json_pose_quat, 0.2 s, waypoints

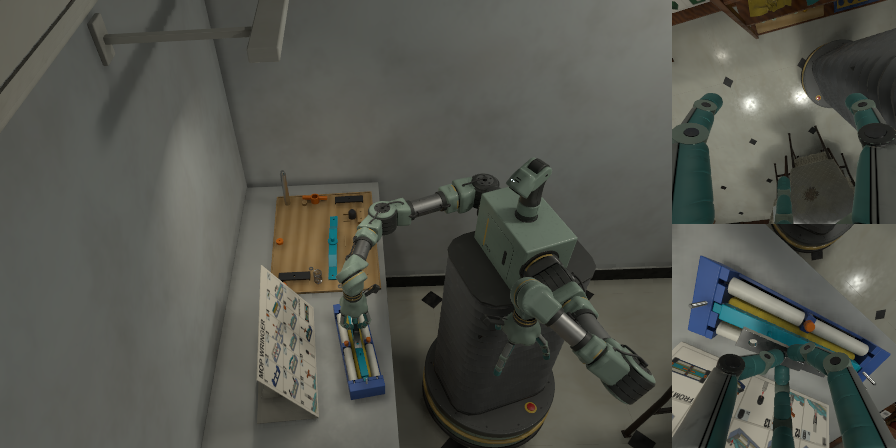R 588 6 124, -1 2 -100, 20 98 2, 8, tips 0 -9 144, 14 5 146, -12 4 146. L 253 361 329, 0 0 -100, 0 -100 0, 142, tips 0 82 147, 71 -41 147, -71 -41 147. Base. Camera 869 995 1624, -17 -69 -71, -95 29 -6
{"right": {"position": [0.588, 0.006, 0.124], "rotation": [0.004, -0.099, -0.995, -0.012], "gripper": 0.008, "thumb": [0.000, -0.009, 0.144], "index": [0.014, 0.005, 0.146], "middle": [-0.012, 0.004, 0.146]}, "left": {"position": [0.253, 0.361, 0.329], "rotation": [0.001, 1.000, 0.000, -0.001], "gripper": 0.142, "thumb": [0.000, 0.082, 0.147], "index": [0.071, -0.041, 0.147], "middle": [-0.071, -0.041, 0.147]}, "base": [0.000, 0.000, 0.000]}

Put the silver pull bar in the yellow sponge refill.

{"right": {"position": [0.592, 0.026, 0.112], "rotation": [0.001, -0.096, -0.995, -0.014], "gripper": 0.000, "thumb": [0.000, -0.007, 0.143], "index": [0.006, 0.002, 0.143], "middle": [-0.004, 0.001, 0.142]}, "left": {"position": [0.253, 0.360, 0.329], "rotation": [0.000, 1.000, 0.000, -0.001]}}
